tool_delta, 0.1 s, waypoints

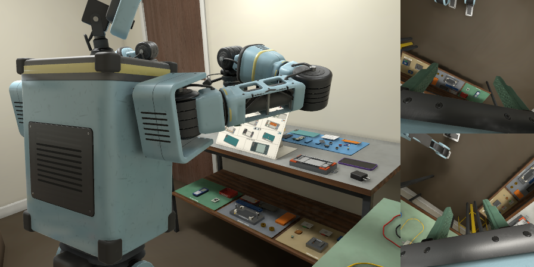R 93 284 1069, 0 100 1, -11 -1 99, 60. L -206 247 1274, 0 100 0, -85 0 53, 110. Base. Camera 613, -2 29 96, 100 9 0

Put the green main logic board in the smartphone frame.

R498503501500500499500 L496501501500500500500 B541499520
